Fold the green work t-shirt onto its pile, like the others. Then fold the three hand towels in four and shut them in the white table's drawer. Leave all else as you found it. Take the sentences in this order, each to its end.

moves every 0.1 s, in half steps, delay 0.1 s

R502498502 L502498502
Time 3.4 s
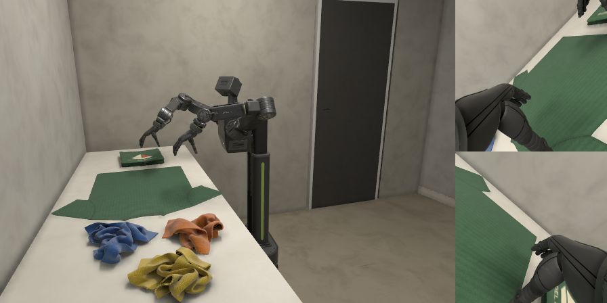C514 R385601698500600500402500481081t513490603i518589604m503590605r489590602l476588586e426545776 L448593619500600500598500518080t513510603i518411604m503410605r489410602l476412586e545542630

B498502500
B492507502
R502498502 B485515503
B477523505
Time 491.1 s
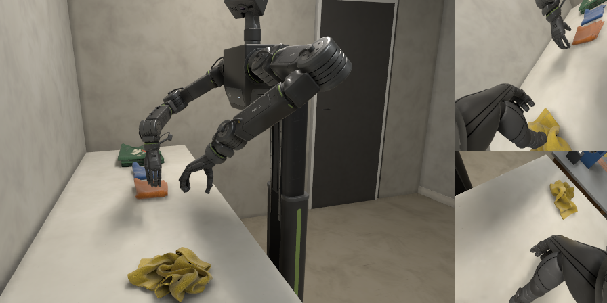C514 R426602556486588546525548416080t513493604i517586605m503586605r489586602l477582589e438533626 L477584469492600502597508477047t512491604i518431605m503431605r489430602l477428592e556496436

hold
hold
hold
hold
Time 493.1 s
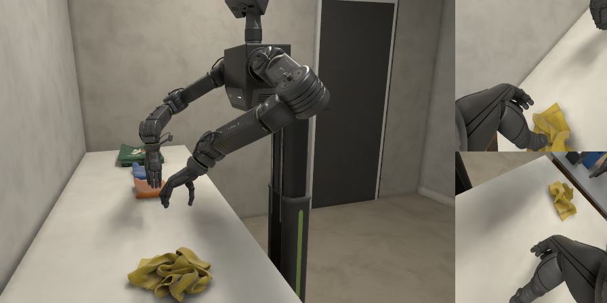C514 R427602554486588545525548416080t513493604i517586605m503586605r489586602l477582589e439533623 L461594467495600501599505511055t512494604i518427605m504427605r489426602l477425592e542514433

L447552500498460498500t500502500i500498500m500498500r500498500
L447554498500460498500t500502500
L449556498500462498500t501502500i500498500m500498500r500498500l500498500
L448558496500464498500e437558534
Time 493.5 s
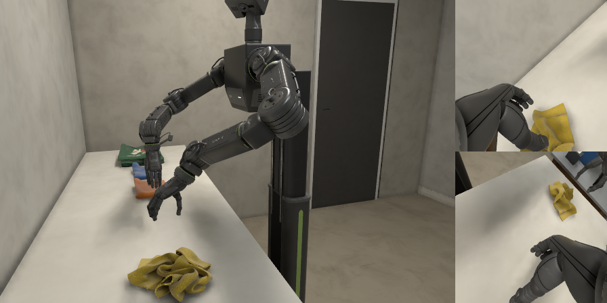C514 R427602554486588545525547416080t513493604i517586605m503586605r489586602l477582589e439533623 L452603466497600499594503534058t512496604i518425605m503425605r489424602l477423591e532526437

L450562495500464498500t500502500i500498500m500498500r500498500
L452566495502466498500i500499500m500499500
L456570496502466498500t500502500i500499500m500499500l500498499
L467572496502468498500
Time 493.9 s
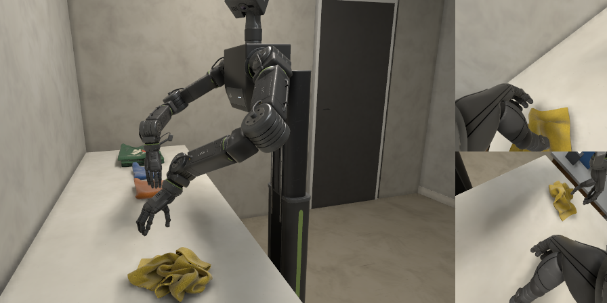C514 R427602554486588545525548416080t513493604i517586605m503586605r489586602l477582589e439533623 L443613465499600499585501553062t513498604i518423605m503423605r489422602l477423591e522535443

L477572498500472498500
L487574498500480498500
L492572500498488500500
L496568501
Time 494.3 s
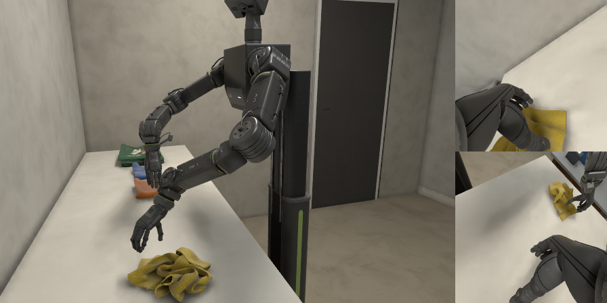C514 R427602554486588545525547416080t513493604i517586605m503586605r489586602l477582589e439533623 L438625465501600500575499566064t513499604i518423605m503423605r489422602l477423591e516544451

L498560502500496500500e478526535
L500546502e481518526
L500534502500498500500
L502520500
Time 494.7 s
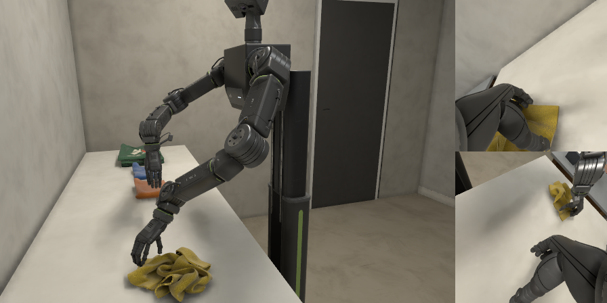C514 R427602554486588545525547416080t513493604i517586605m503586605r489586602l477582589e439533623 L437636464501600500573499568064t513499604i518423605m503423605r489422602l477423591e512549457

hold
hold
hold
hold
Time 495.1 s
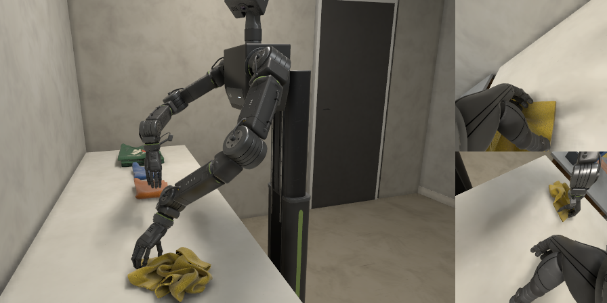C514 R427602554486588545525547416080t513493604i517586605m503586605r489586602l477582589e439533623 L437639464501600500573500569064t513499604i518423605m503423605r489422602l477423591e512550459

hold
hold
L500498500
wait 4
L502500502
L502504502
L502506502
L502508500
L502506500
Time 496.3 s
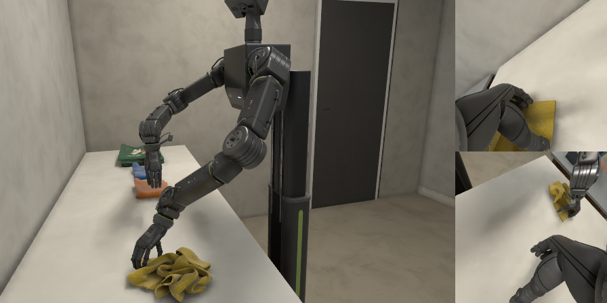C514 R427602554486588545525547416080t513493604i517586605m503586605r489586602l477582589e439533623 L437640464501600500573500569064t513499604i518423605m503423605r489422602l477423591e511550459

L502506502
L502506502
L502506502
Li500499500
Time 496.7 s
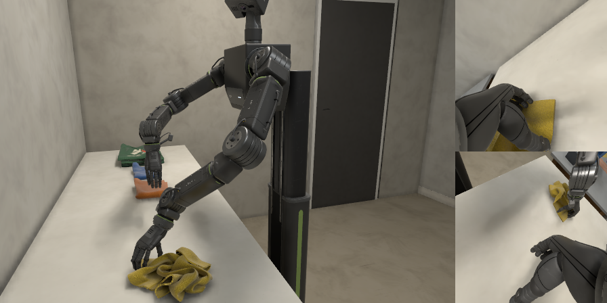C514 R427602554486588545525547416080t513493604i517586605m503586605r489586602l477582589e439533623 L437640464500600500573500569064t513499604i518423605m503423605r489422602l477423591e511551460

Lt500497501i500502500m500502501r500502500l499499500
Lt500490500i500504500r500506500l500503501
Lt501481499i500509500m500505500
Lt502472497i500513500m500507499
Lt502473495i500515499m500510499r500505500l500504500
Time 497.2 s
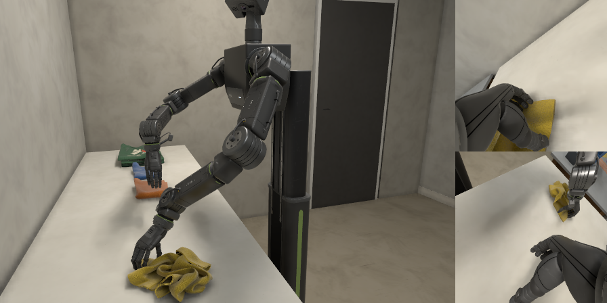C514 R427602554486588545525547416080t513493604i517586605m503586605r489586602l477582589e439533623 L437640464500600499573500569055t513492604i518425605m503424605r489427602l477425592e511551460

Lt501485497i500512499m500510500r500508500l500508500
Lt500496499m500508500r500509500l499507500
L505506503t499506502i500502500m500503501r500504500l499503500
Lt499516503i500495501m500497501r500497500l500497500
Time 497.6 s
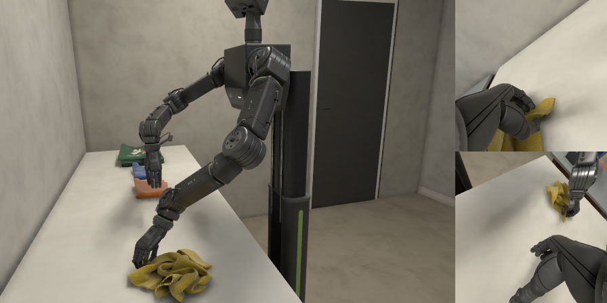C514 R427602554486588545525547416080t513493604i517586605m503586605r489586602l477582589e439533623 L437640464500600499573500569020t514469601i518438605m503435604r489435602l477433592e511551460

L505504503t499520503i500492501m500494501r500493500l500494500
Lt499519502i500491501m500494501
Lt499516501i500491500m500494501
L502506500t500512500i500493500m500495501
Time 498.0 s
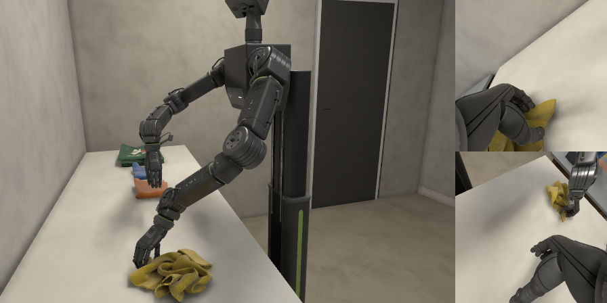C514 R427602555486588545525547416080t513493604i517586605m503586605r489586602l477582589e439533623 L437640464500600499573500569040t513486604i518434605m503432605r489430602l477428592e511551460

Lt500509500i500494500
Lt500502500i500498500m500498501r500503500l500501500
Lt501485499i500507500m500503500r500506500l500506500
Lt502468494i500516498m500508499
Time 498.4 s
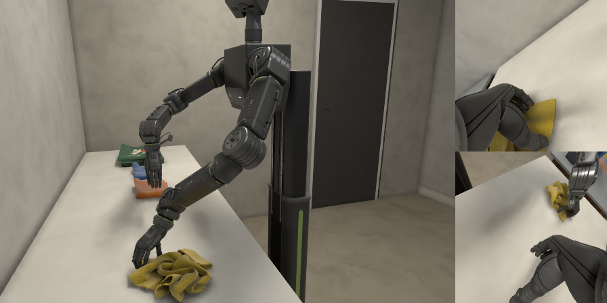C514 R427602555486588545525547416080t513493604i517586605m503586605r489586602l477582589e439533623 L437640464500600500573500569054t512496604i518429605m503430605r489430602l477428592e511551460

Lt504455487i500524496m500512498
Lt504463485i500523494m500513497r500505500l500505499
Lt502483493i499515496m500511498r500509500l500509500
Lt500499501i499508499m500507500r500510500l500510500
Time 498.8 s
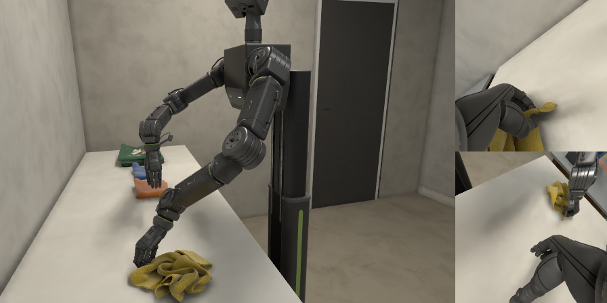C514 R427602554486588545525547416080t513493604i517586605m503586605r489586602l477582589e439533623 L437641464500600500573500569004t514460597i518445603m503441603r489436602l477435592e511551460

Lt499505503i500505500m500504501r500509500l500508500
L504504501t499507504i500504500m501502501l500505500
Lt499508504i500503500r501505500l500504500
Lt499506503i500502500m500500501
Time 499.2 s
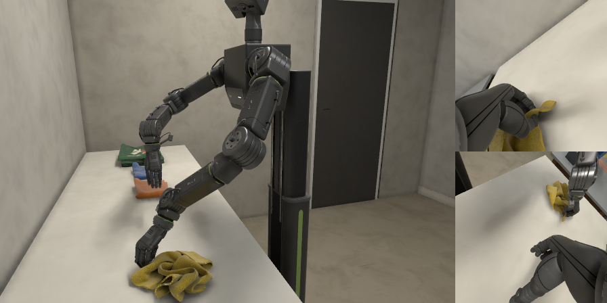C514 R427602554486588545525547416080t513493604i517586605m503586605r489586602l477582589e439533623 L437641464500600500573500569005t514464600i518446604m503446604r489446602l476445592e511551460

L504506501t499507502i500499500m500498501r500499500l500499500
Lt499512502i500494501m500493502r500493500l500492500
Lt500515502i500491501m500491501r500491500l500489500
Lt500514501i500490501m500490501r500491500l500491500
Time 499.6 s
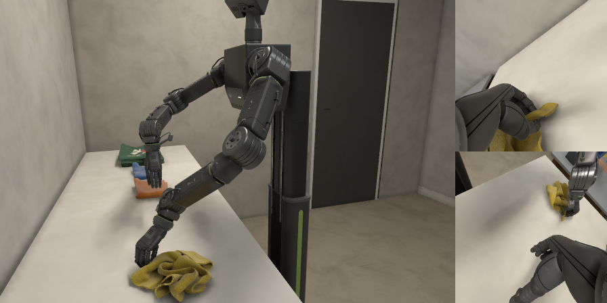C514 R427602555486588545525547416080t513493604i517586605m503586605r489586602l477582589e439533623 L437641464500600500573500569015t512473603i517446604m504445604r489445602l476443592e511551460

Lt500513501i500490501m500491501r500494500l501494500
L502506500t500511501i500491501m500493502
Lt500509501m500494502
Lt501502501i500499501m500499501r500501500l500501500
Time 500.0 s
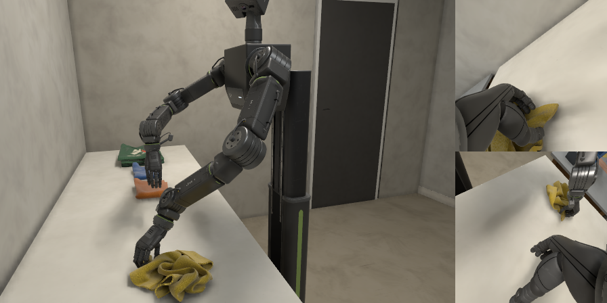C514 R427602555486588545525547416080t513493604i517586605m503586605r489586602l477582589e439533623 L437640464500600500573500569034t512484604i517437605m504437605r490437602l477435592e511551460

Lt501492499i500503500r500505500l500505500
Lt502476495i500511498m500505499
L504506501t504463487i500519495m500509498
Lt505463482i500521493m500511497r500502500l500503500
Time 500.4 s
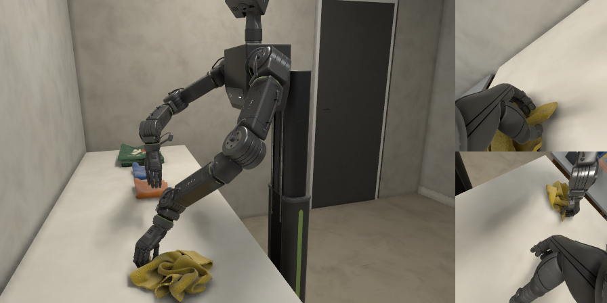C514 R427602554486588545525547416080t513493604i517586605m503586605r489586602l477582589e439533623 L437640464500600500573500569019t513473602i517442605m504440604r490442602l477439592e511551460

Lt503478488i499516495m500509498r500504500l500505500
Lt502485493i499513496r500505500l500505500
L504504501t502487494l500505500
Lt501490496i500511497m500504500r500504500l500504500
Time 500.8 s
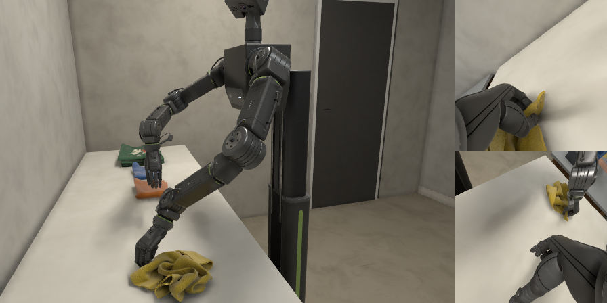C514 R427602554486588545525547416080t513493604i517586605m503586605r489586602l477582589e439533623 L437641464500600500573500569002t514461599i517446604m503446603r490446602l477444592e511551460

Lt500496499i500509498m500503500l500503500
L504506499r500503500l500502500
Lt501494498i500510498m500504500r500503499l500502500
Lt501490496i500512497m500505499
L504506501t503478487i500518493m501508497
Lt504474484i499521491m501509496r500502500l500501499
Lr500503500l500502499
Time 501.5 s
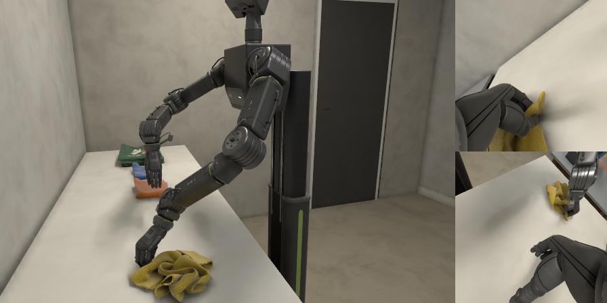C514 R427602555486588545525547416080t513493604i517586605m503586605r489586602l477582589e439533623 L437641464500600500573500569001t514462600i518447605m503448604r489449602l477449592e511551460

Lt503474483m500509496
Lt501473483i492519492m500510496
Lt501473482r500504499l500501500
Lt501472482m500511496
Ll500501500
hold
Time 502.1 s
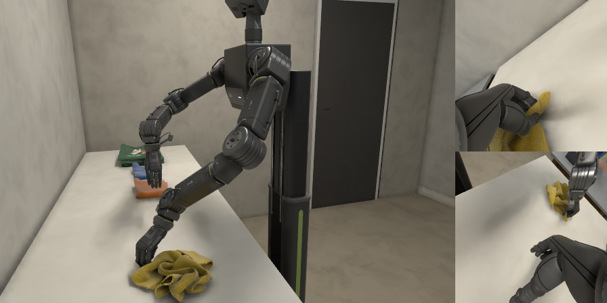C514 R427602554486588545525547416080t513493604i517586605m503586605r489586602l477582589e439533623 L437641464500600500573500569001t518462601i525450605m505449605r489450603l477451591e511551460

L503504504i491519491r501504499l500501500
Lm499511495
L502506502i491520491
hold
Lt502471481
Lm501511495l500501500
Li493521490
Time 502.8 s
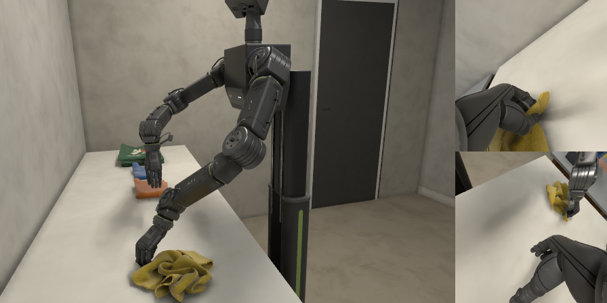C514 R427602555486588545525547416080t513493604i517586605m503586605r489586602l477582589e439533623 L437640464500600500573500569000t517462601i524449605m503449604r489452603l477452591e511551460

hold
Li494522490r500503499
Lt503472481i498524489
hold
R502496502500502500500i500499500m500499500 L506502499
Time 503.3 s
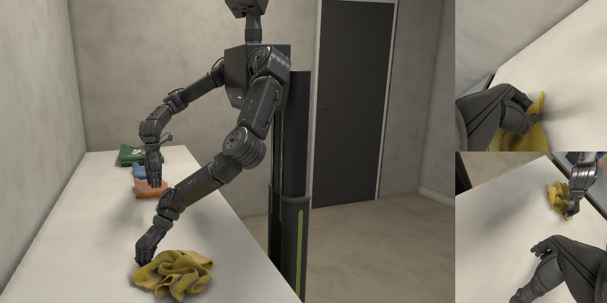C514 R427602555486588545525547416080t513493604i517586605m503586605r489586602l477582589e439533623 L437640464500600500573500569000t515461601i518448605m504450604r489454602l477453591e511551460

R501492506498506498500 L506496501
R498484511495510495500t500502500r500498500l500501499 L506486501500500500500
R498476519492516491500t500509502i500498501m500497501 L505472503498500502500
R497468525488520490500t500502500i500498500m500498500r500499500l499500500 L503458504
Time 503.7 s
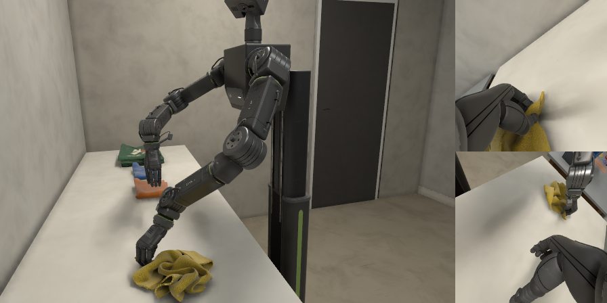C514 R427601555489589544523546414078t513494604i517584605m503585605r489585602l477582589e439532625 L437639464500600500573500569000t515461601i518448606m504450604r489453602l477453591e512551459

R496462533486526489500t500508501i500496501m500498500r500498500l499501500 L503446506498502502500
R495458538483530487500t500518501i500491501m500496500r500496500l499500500 L503440507498502502500
R495458540483532485500t500501499i500499499 L504438509496502503500
R495460540483534485500t500498499i500500499m500495500r500496500l500498501 L502438512496502503500
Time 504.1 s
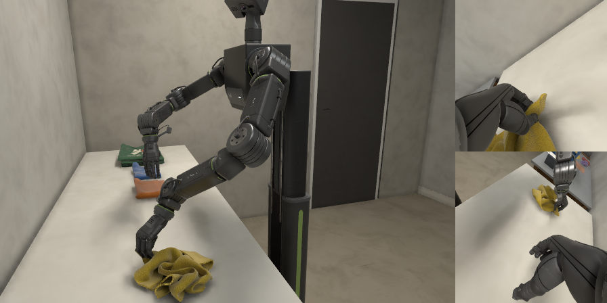C514 R426595560502593537512537408059t513507606i517578607m503581605r489581602l477581589e441530633 L437631465499600499573502568000t515461601i518447606m504450604r489454602l477453591e514548455

R494464542484534483500i500501499r500497500 L500438512496502503500e506476477
R494470542484534483500t500499499i500497499m500497499r500496500l500497501 L500438512497504505500e504476477
R494474544483534485500t500508500i500496500m500498500 L498440513497504505500
R494476544483534485500t500500499i500499500m500498500r500499500 L499442515497504505500
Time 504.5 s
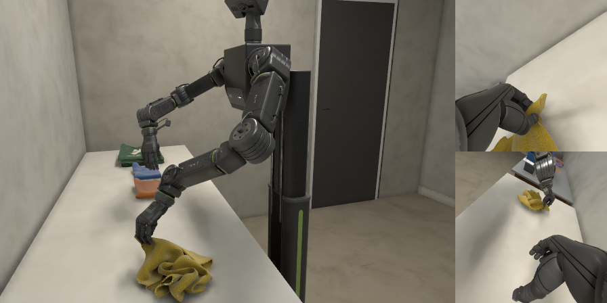C514 R425589566517595527497527404061t513503605i517577605m503577605r490577602l477578591e444528644 L437621467496600497574505567000t515461601i518447606m504450604r489454602l477453591e516544451

R495478546483534485500t500504500i500497500m500498500r500498500l500499501 L498442519497504505500
R495480548483534485500t500510500i500492500m500496500r500498500l500498501 L498442523495504507500
R495482550483534485500t500502500i501500500m500499500 L497444525495504507500
R495482550483534485500t500498500i501500500m500498500r500498500 L495446529495504507500
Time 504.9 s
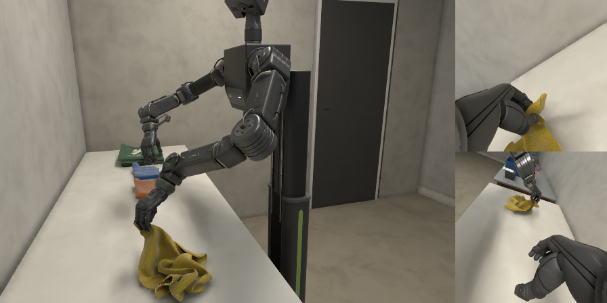C514 R425586574529595512480519404049t513511605i517571605m503574605r490575602l476576591e450525653 L437611470493600495576509565000t515461601i518447606m504450604r489454602l477453591e517541449

R497484549483534485500i500502500 L494446532495504505500
R497484547483534485500t500498500i500498500m500498500r500498500l500498500 L494446534495504505500
R497486547483534485500 L492446534495504507500e484492501
R497488545483534485500t500502500i500499500r500498500l500498500 L493448536495506507500
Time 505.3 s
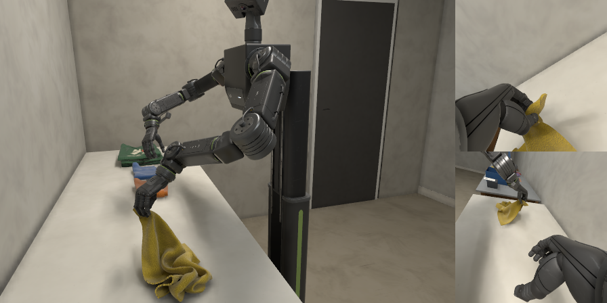C514 R424583581538593496463512408053t512507605i518572605m503572605r490573602l477574592e456522662 L435602475490599492577513563000t515461601i518447606m504450604r489454602l477453591e516540448

R499490545483534485500t501511499i500495500m500497500 L491448538495506507500e473484499
R500494541485532487500t500502500i500499500m500499500r500498500l500499500 L487452551497508507500e437450490
R500496533488526488500t501511499i500493500m500496500 L490458545e395390482
R499498527490522490500t500496500i500501500m500499500 L495466525496502503500e379358485
